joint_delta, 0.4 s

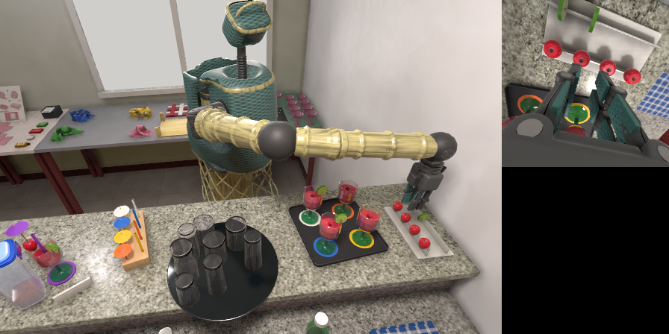R joints 109 4 73 68 -66 -84 -3, 831 180 1244, -1 0 -100, 90 -44 -1, 24. Torso joints 809. Base. Camera 1094 -667 1954, -66 44 -61, 57 82 -2

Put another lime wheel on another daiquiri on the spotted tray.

R458406492370494505488500 B500500500
